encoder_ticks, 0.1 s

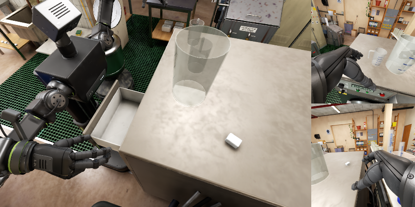R joints 28 90 24 107 106 -66 53, 427 -360 1565, 42 68 -60, 91 -29 30, 72, tips 12 -3 105, 20 81 105, 5 82 105, -8 34 55, -18 32 50. L joints 33 119 19 115 124 -66 81, 363 270 1597, 37 -65 -67, -88 -48 -1, 81, tips 13 10 103, 18 -89 104, 3 -89 105, -11 -90 102, -24 -88 86. Torso joints 927. Camera 603 -439 1927, -18 53 -83, 95 31 -1
2366,3066,2321,3270,3257,1293,2657,72,12,-3,105,20,81,105,5,82,105,-8,34,55,-18,32,50,2421,3401,2269,3352,3454,1298,2970,81,13,10,103,18,-89,104,3,-89,105,-11,-90,102,-24,-88,86,927

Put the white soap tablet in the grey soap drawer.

2363,2903,2337,3228,3223,1283,2469,72,13,-3,105,20,81,105,5,81,105,-9,34,56,-17,32,50,2421,3401,2268,3352,3454,1298,2970,81,13,10,103,18,-89,104,3,-89,105,-11,-90,102,-24,-88,86,927
